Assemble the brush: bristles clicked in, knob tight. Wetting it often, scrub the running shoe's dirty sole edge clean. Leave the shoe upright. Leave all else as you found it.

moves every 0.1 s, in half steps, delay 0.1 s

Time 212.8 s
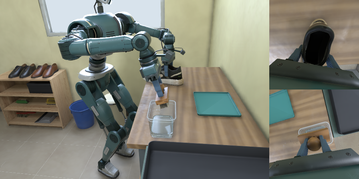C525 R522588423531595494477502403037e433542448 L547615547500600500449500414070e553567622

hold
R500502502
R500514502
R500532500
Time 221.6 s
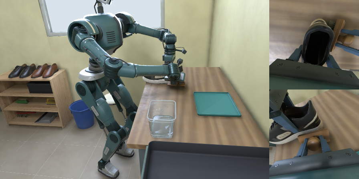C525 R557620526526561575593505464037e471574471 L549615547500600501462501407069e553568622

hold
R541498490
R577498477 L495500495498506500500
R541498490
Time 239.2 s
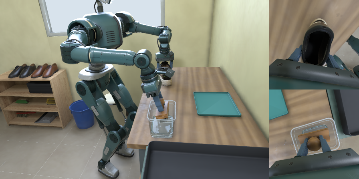C525 R522602424531595495476502403037e433546449 L542615555500600500400500493070e554564630

R500456500498500499500
R500452500
R500452502500498498500
R502456510501496498500
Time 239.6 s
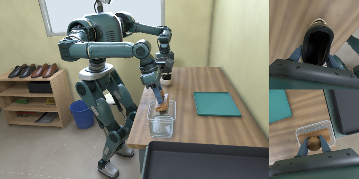C525 R522594424532595494477501403037e433544448 L542615555500600500400500493070e554564630

R504464526503488495500
R506472542506480492500
R510480557507472488500
R512486567509468485500
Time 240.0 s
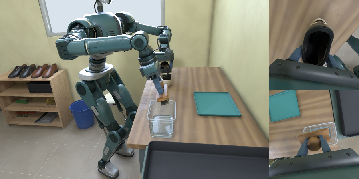C525 R524586432538593502491506401037e430542448 L542615555500600500400500493070e554564630

R511488571511466485500
R512488573511466485500
R510490574511466485500
R509490572511466485500
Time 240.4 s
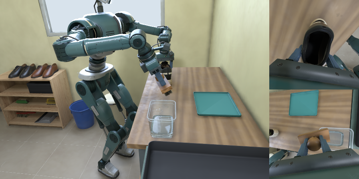C525 R526584446544588516514511402037e428543448 L542615555500600500400500493070e554564630

R509490572511466485500e496504499
R509490572511466485500e500502500
R509494572511466485500
R509498572509466485500
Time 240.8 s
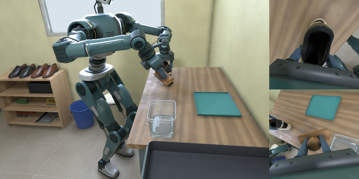C525 R528582461548581535540515410037e427545448 L542615555500600500400500493070e554564630

R508506572509466485500
R506508573510466483500
R506514573510466483500
R505522571511466485500
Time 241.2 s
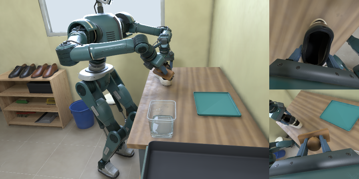C525 R530584479545571553566514426037e431550448 L542615555500600500400500493070e554564630

R507540568509466487500
R506558565509468487500
R505574563509470485500
R503584561509472485500
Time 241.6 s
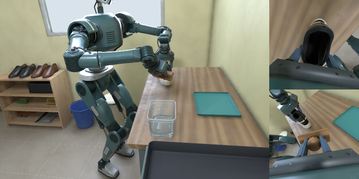C525 R532594492538564567581511443037e435555450 L542615555500600500400500493070e554564630

R504586557507472488500e533548519
R503580553507474488500e534544520
R502558541506480490500
R500538527503488495500
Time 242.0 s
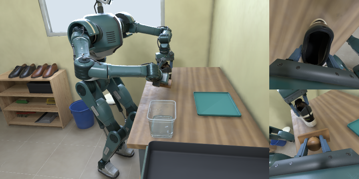C525 R532611504529557577592506460037e442566454 L542615555500600500400500493070e554564630

R501518512501494498500
hold
hold
hold
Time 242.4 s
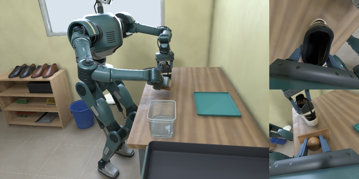C525 R533615506527556578593505464037e444570455 L542615555500600500400500493070e554564630

R510502514498500500500 L498500499500488500500
R520506530496498499500 L493500498500476500500
R531512550494498499500 L491500498500472500500
R537516559494498499500 L491500498500472500500
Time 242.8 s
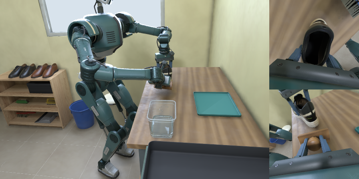C525 R537616512527558577594504465037e449571457 L541615555500600500402500479070e554565629

R533518558 L493500498498472500500
R522518548 L493500498499474502500
R512512534 L493500498499484502500
R513506519
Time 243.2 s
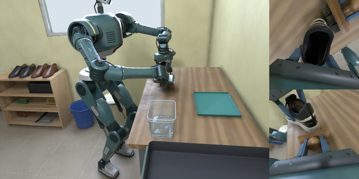C525 R542620522526559576594503466037e456573461 L540615555500600501407500463070e554566629

R546502495
R568500483
R516498500 L500500498499504502500
R444498522 L500500498499506502500
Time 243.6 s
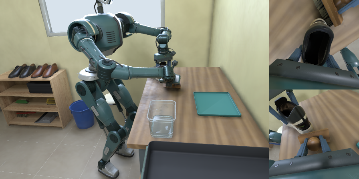C525 R550620521526560576594503466037e463573465 L540615555500600501407500462069e554566629

R403500534 L498500499498508500500
R413498530e436492464 L500500498498510500500
R478498510e487494491 L501500498499512502500
R541500490e532500515 L502500500499510502500
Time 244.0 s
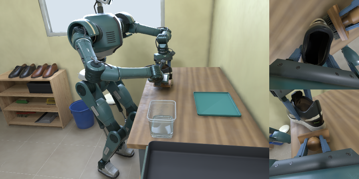C525 R535620526527559576594503465037e452573459 L540615555500600501406501467069e554566629

R547498489 L501500498499508502500
R522498497
L497500497
hold
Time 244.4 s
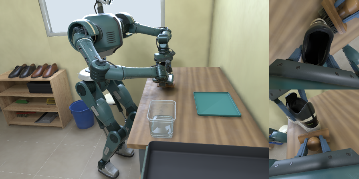C525 R541620524525559576594503466037e457572461 L540615555501600501405501469069e554566629

R508498500
R544498487 L498500499499508502500
R567498479 L498500499499510502500
R516498498 L500500498499512502500
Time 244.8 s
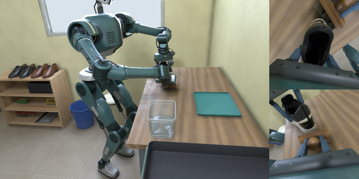C525 R547620521526559576594503466037e459573463 L540615555500600501404501471069e554566629

R443498520 L501500498499512502500
R405500532 L501500498499512502500
R415500529 L501500498499512502500
R480500509 L501500498499512502500
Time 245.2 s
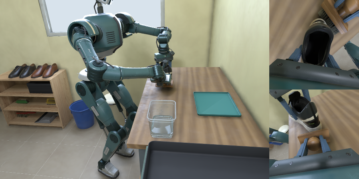C525 R534620525527559576594502465037e451572458 L541615556500600500402500479069e554565630

R548500486 L503500497498510500500
R590498472 L503500497499512502500
R588498474 L503500497499514502500
R519498495 L501500498500512502500
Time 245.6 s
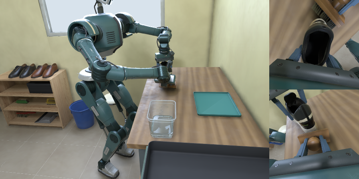C525 R548620521525559577594504466037e462573464 L542615556500600500401500486069e554565630

R443498520 L501500498500512500500
R407500531e428492460 L501500498498512500500
R416498529 L503500497499512502500
R482498509 L505500497499512502500
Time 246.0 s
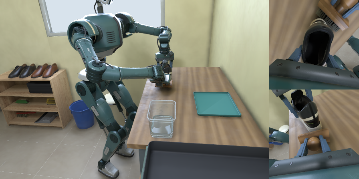C525 R534620525527559576593502465037e450572458 L542615556500600501400500494069e554564631

R548500486 L507500496498512500500
R592500471 L507500494498514500500
R588498472 L505500495499514502500
R519498495 L503500497499516502500
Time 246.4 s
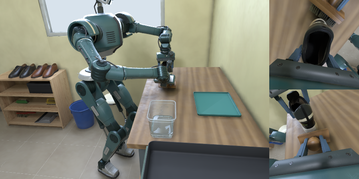C525 R547620520525559577594504466037e461573464 L544615556500600500400500501069e554564631

R445498520 L503500497499516502500
R407500531 L503500495500514500500
R417500531 L505500495500512500500
R482500509 L507500494498514500500
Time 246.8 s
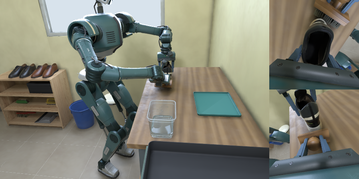C525 R535620524527559576593502465037e452573459 L544615556500600501401500510070e554564631

R549500488e541500517 L507500494499514502500
R590498474e572500534 L505500495499514502500e502492500
R588498474e569502537 L503500495499514502500
R520498497e512500507 L501500496499516502500
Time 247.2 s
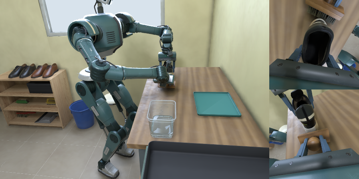C525 R544620521525559577594504466037e457573461 L546615556500600501402500518069e555563630

R444498522 L501500496499516502500
R403500534 L499500496499516502500
R412500534 L499500496500514500500
R476500512 L501500496500512500500
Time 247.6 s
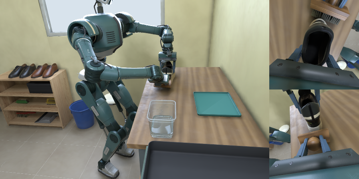C525 R533620524528560575593502464037e451572459 L546615555500600500404500529070e555562631

R545502489 L501500496498512500500
R585502477 L499500496499514502500
R581498478 L495500497499516502500
R513498501 L493500498499518504500
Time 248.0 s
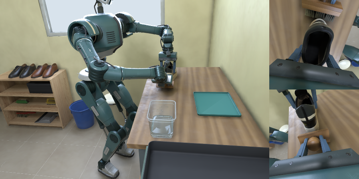C525 R542620522525559577594504466037e455573461 L547615555501600500407501537070e555562631

R440498523 L493500498499516504500
R400500537e427490462 L493498498500514502500
R410500535 L495500495500514500500
R473500515 L497500497500514500500
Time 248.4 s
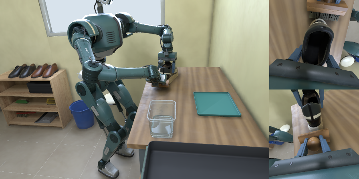C525 R530620526527559576593502464037e449572458 L546615556500600501412500547070e555562631

R533500494 L497500497499512502500
R545500489 L497500497499508502500
L495500497
hold
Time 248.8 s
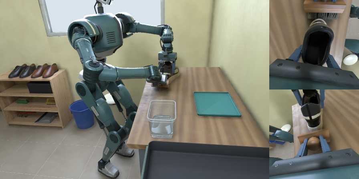C525 R533620525525559576594504466037e450572458 L546615556501600500415500552070e555561631

hold
R545498489 L495500495499508502500
R570498483 L493500496499512502500
R516498500 L495500495499514502500
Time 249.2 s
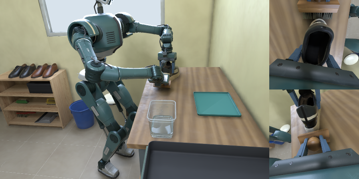C525 R539620523525559577594504467037e455573460 L546615555501600500416501555070e555561631

R440498525 L493500498501516504500
R398500539 L493500498500514502500
R410500535 L495500497500510500500
R475500514 L499500496498510500500
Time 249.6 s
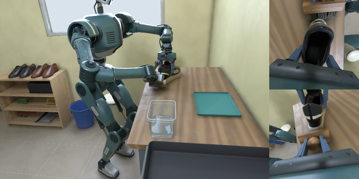C525 R526620528527559576594502465037e446572457 L545615555500600501422499563070e555561630

R543500491e536502514 L497500495498512500500
R587500477e566504525 L497500495500512502500
R585498477 L495500495500514502500
R516498500 L493500496499514502500
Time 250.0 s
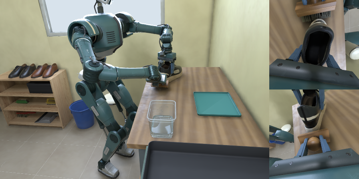C525 R534620525525559576594504466037e449572458 L545615555501600501427500568070e555561630

R442498523 L491500496499514502500
R402500537 L493500496500512502500
R414500534 L497500495500510500500
R475502514 L499500496498510500500
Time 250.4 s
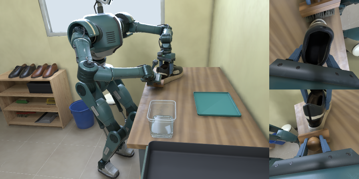C525 R521620530527559576593502464037e441571455 L544615555500600501435499576070e555561629

R543500491 L497500497498510500500
R587500477 L495500495500512500500
R585500477 L495500495500512502500
R518498500e513496503 L493500496500512502500
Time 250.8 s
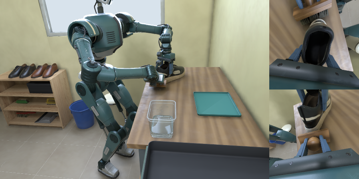C525 R533620526525559577594504467037e450573459 L544615555501600500440500580070e555560629

R442498525 L493502496499512502500
R402500537 L493500496500512500500
R412500534 L497500495500510500500
R479500514 L499500494500510500500
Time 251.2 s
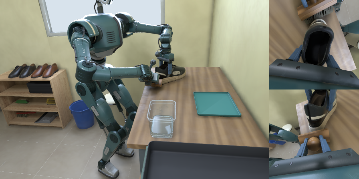C525 R518620531527559576593502464037e440570454 L543615554499600501448499585069e555560629

R547502490 L499500494498510500500
R589502476 L497500495498510500500
R587500478 L495502495500510500500
R519500502 L493502496500512502500
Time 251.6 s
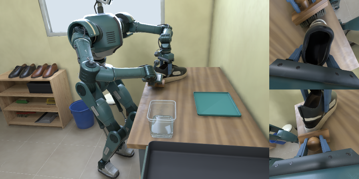C525 R530621528524559577594504467037e449573458 L543615554501600500454500589069e556560628

R446498524e461490483 L493502496500512502500
R404500538e438486476 L495502495500510500500
R414500536e448490482 L497500495500508498500
R479502514e491500498 L499500496498508500500
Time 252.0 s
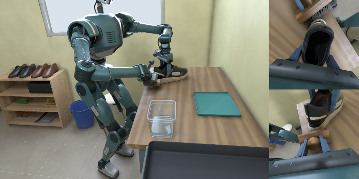C525 R518620532527559576593502465037e441570455 L542615553499600501461499592069e556560628

R547500490 L499500496498508500500
R591500476 L497500495500508500500
R589500476 L495500495500510500500
R520500499 L495502495499512502500
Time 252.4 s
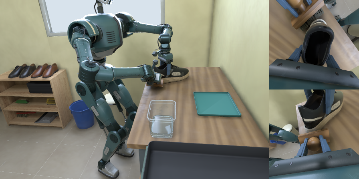C525 R529620529525559577594504467037e448572458 L542615553500600501468499595069e556560627

R446500524 L495502495499510502500
R406500536 L495500495500508500500
R415500531 L497500495500508498500
R480500511 L499500494498508499500
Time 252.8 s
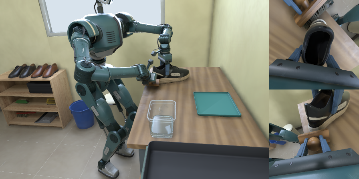C525 R517620534527559576594502465037e441571455 L541615553499600501475499597069e556560627

R541500492e533502508 L499500496498508500500
R549500488
R524500496 L497500497500502500500
hold
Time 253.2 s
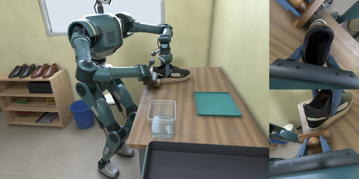C525 R521620533525559576594503466037e443571455 L541615552499600500479499598069e556559627

hold
R547500489 L497502497498504500500
R574500482 L497502495498508500500
R520500499 L495502495500510502500
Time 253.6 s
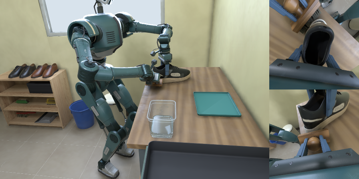C525 R526620531525559576594503466037e445571456 L541615552500600500481500598069e556559626

R448500523 L495500495500510502500
R408500535 L495500495500508500500
R417500533 L497500495498508499500
R482500511 L499500496498508499500
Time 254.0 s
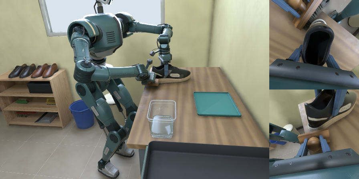C525 R514620536527559576593502464037e438570454 L540615552499600501490499599069e556559625

R549500490 L501500496498506499500
R591500476e563508520 L501500496498506500500
R591500476 L499500494498508500500
R522500499 L497500495498508500500
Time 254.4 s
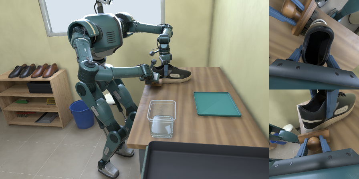C525 R527620532525559577594504467037e448572457 L541615551500600501496499600069e556559625

R448500523 L495500495498508500500
R410500535 L495500495498508500500
R419500532 L497500495498506500500
R482500513 L501500496498506500500
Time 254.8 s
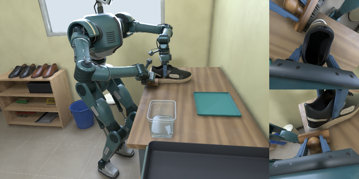C525 R514620537527559576594502465037e439570454 L540615551499600501502499600070e556559625

R551500490 L501500496498506499500
R595500475 L501500496498506499500
R593500475 L499500496498506500500
R524500498e518498506 L497500497500506500500
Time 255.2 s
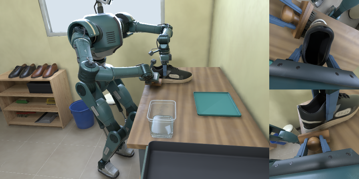C525 R527620533525559577594504467037e448572458 L540615551500600501507499600069e556559625

R450500523e469488485 L497500497500506500500
R410500535e447486478
R419500530 L499500496498502499500
R485500508
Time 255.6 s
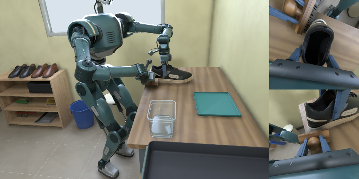C525 R514620538527559576594502465037e440570454 L540615551499600501511499599070e556559624

R544500487 L499500496
R548492476 L499500496498500500500
R518484471
R495470456500504500500 L500500498
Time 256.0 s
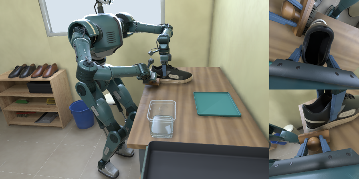C525 R519619534526559576594503466037e442570455 L540615550499600500511500599070e556559624

R490454441499508502500
R493438432497512505500
R499428430496518507500
R505422427492524510500 L502500500500498500500
